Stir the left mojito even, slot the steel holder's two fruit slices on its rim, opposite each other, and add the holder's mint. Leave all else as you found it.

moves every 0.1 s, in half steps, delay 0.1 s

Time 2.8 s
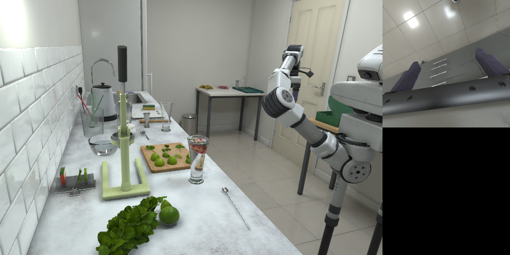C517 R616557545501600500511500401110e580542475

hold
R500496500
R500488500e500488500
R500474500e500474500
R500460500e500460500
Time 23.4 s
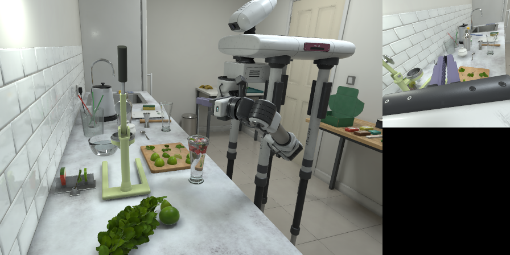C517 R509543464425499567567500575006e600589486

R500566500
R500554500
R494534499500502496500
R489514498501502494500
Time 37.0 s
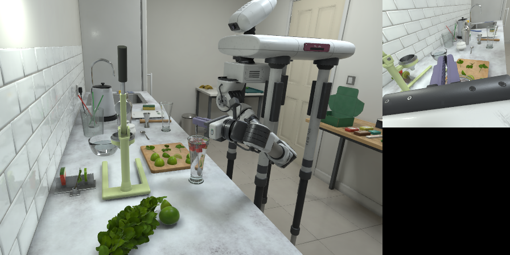C517 R507557461426499567567495574006e597598488

R525500532485500510500
R503500541483500501500e516504516
R478500533486500492500
R463500515493500484500
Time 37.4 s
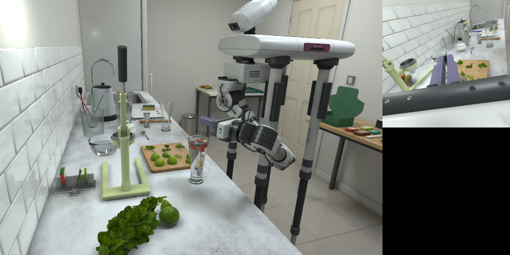C517 R512558466426498567567505574006e599602492

R461502491503500483500
R474500470513500489500
R499500460517500499500
R522498464515500509500
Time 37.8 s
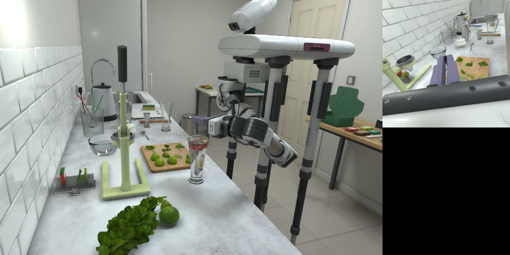C517 R505558465426505567567498574006e598597488

R533498487505498515500
R533498511496500514500
R515500525490500506500
R496500526489500498500e510496506
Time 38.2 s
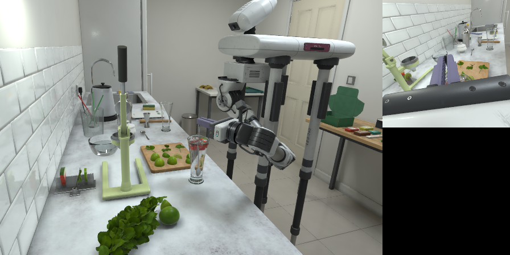C517 R511557462426496567567499574006e597601490

R487500513494500494500e507488497
R487496499500500496500e500484488
R491478495
R497454498501500498500
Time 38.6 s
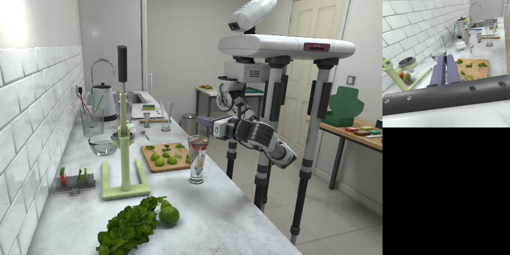C517 R509557465426500567567501574006e598600490

R500434500
R500424500
R498420499
R500422500e502450478
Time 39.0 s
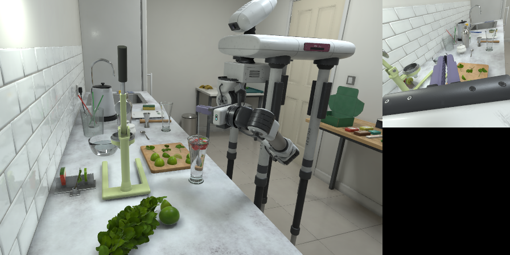C517 R509545465426501568568500574006e598593486

R500432500e502454480
R500442500e502460485
R500446500
R500446500
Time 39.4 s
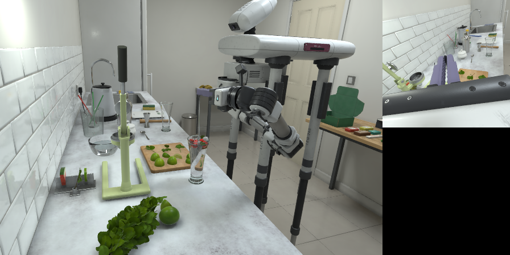C517 R509532464426501568568500574006e598583482

R499448502
R499448502
R500452500
R500458500
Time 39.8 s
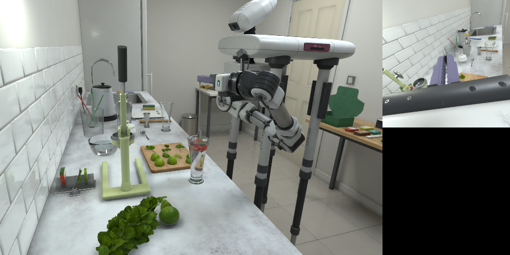C517 R509521465426501568568500574006e597576479

R500474500
hold
hold
R500500500
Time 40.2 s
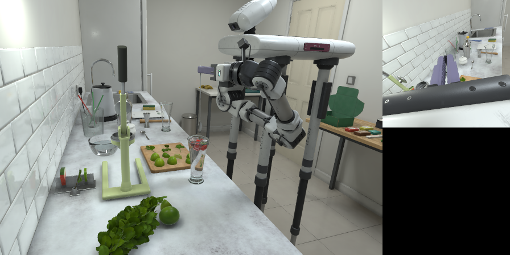C517 R509515465426501567567500574006e597573477

hold
hold
hold
hold
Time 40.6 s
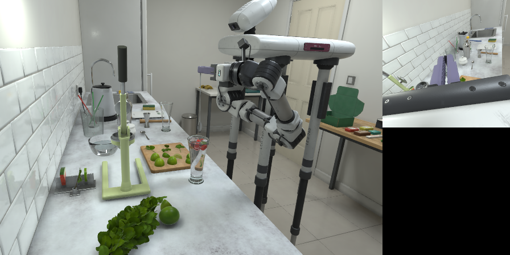C517 R509515465426501567567500574006e597573477

hold
R499480490496492495500e510464499
R498462473489484487500
R495452446481474477500
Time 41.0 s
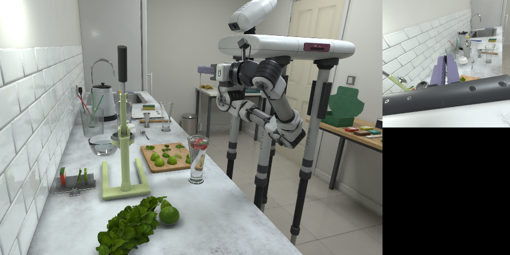C517 R509514464425502566566500575006e597571477

R492458420477464468500
R490472403478458463500
R493490395480456460500
R497508391484454460500e495402516
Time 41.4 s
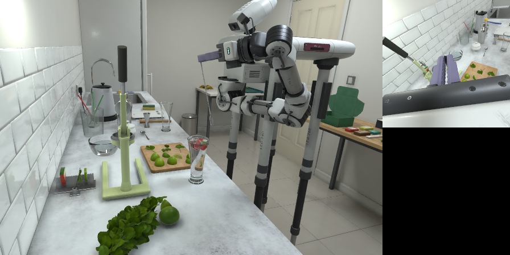C517 R507506450416526547548500588006e598549477

R502522392487454460500
R508534393489452461500
R510542397491452460500
R516550403496450460500
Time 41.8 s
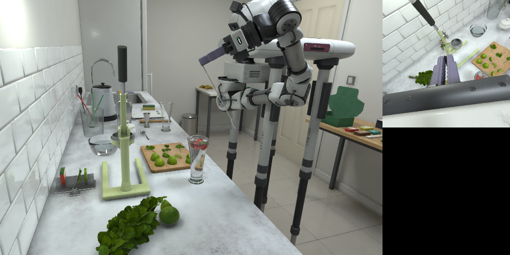C517 R507509428417553517519499598006e596531479

R521556410499450462500
R527562416504448463500
R530568422505448464500e480480498
R532572431509448466500e478498489
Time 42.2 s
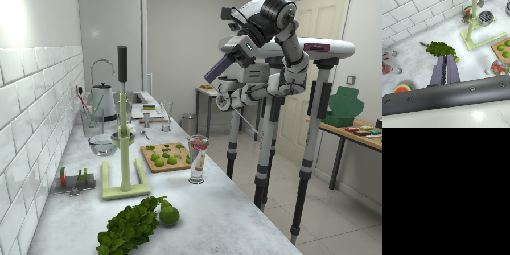C517 R511520410433573490485499599006e593521481

R537578438511448469500e480508486
R541582447515446472500e483502490
R543584456516446473500
R545586464517446475500
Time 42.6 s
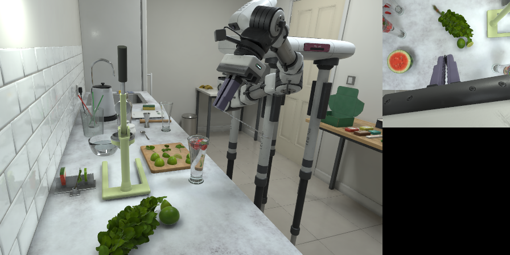C517 R518535397457587477450499587006e588521479

R547590472518446478500
R551594481517444482500
R551596489519444484500
R552600499522444487500
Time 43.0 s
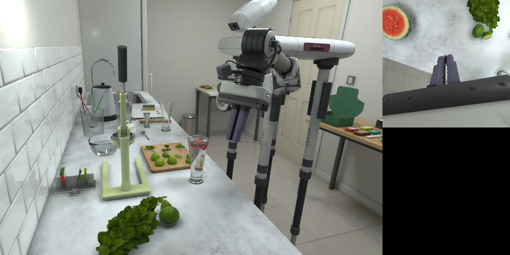C517 R527553391481595477421499561006e586522478

R550602506522444490500
R549606515520442493500
R547608523519442495500
R542610532520442498500
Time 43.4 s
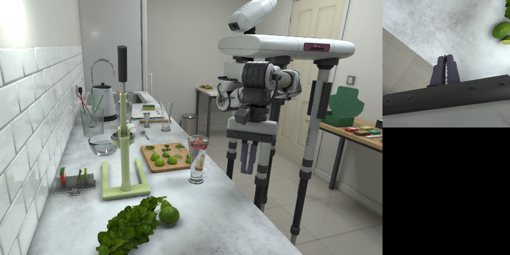C517 R537574392496599487403499526006e587527476

R533604538517446499500
R521584536513456501500
R509560528509468501500
R500530516
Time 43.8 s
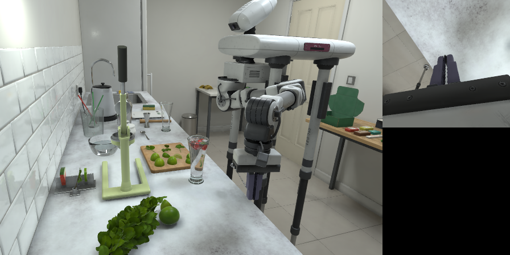C517 R544595399500600498401500489006e592534476

R499512506502494501500
hold
hold
hold
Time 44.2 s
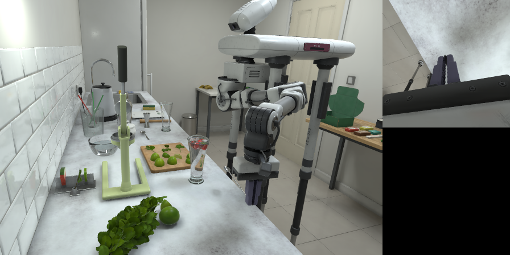C517 R544599401500600500402500481006e594535477

hold
R500522500
R502546501501502498500
R503566499
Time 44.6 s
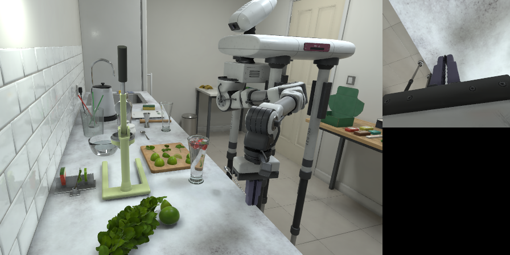C517 R544600401499600500402499481006e594536477

R503570499
R503564499
R500548500
R500526500
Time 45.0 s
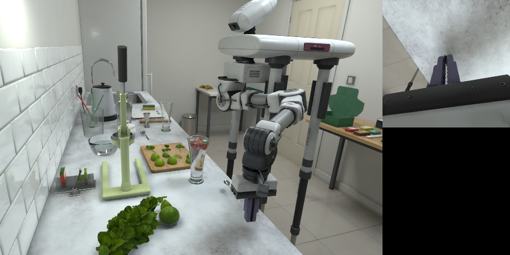C517 R544613401500600501402500482006e594542475

hold
R500500500
hold
hold
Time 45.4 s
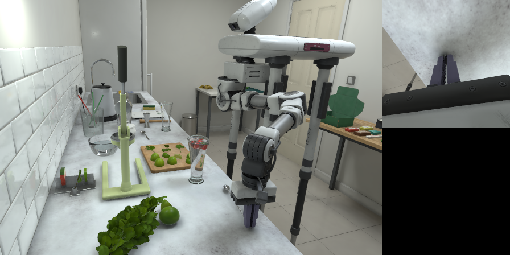C517 R544617401500600500402500482006e594544475

R500504500
R500508500
R500510500
R500510500
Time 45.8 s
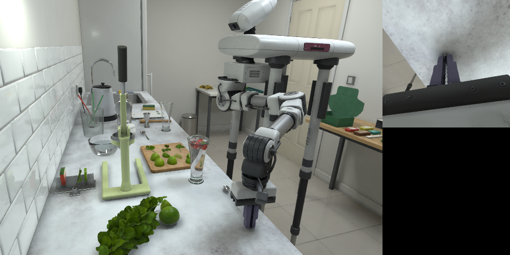C517 R544618401500600500402500482006e594544475

R500510500
R500510500
R500500500
hold
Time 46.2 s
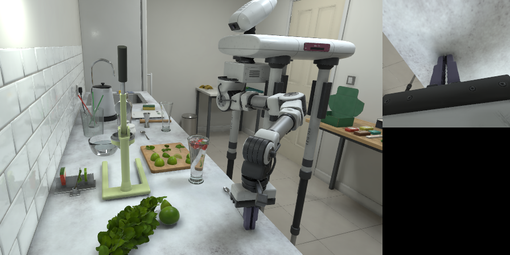C517 R544619401500600500402500482006e594545475

hold
hold
hold
hold
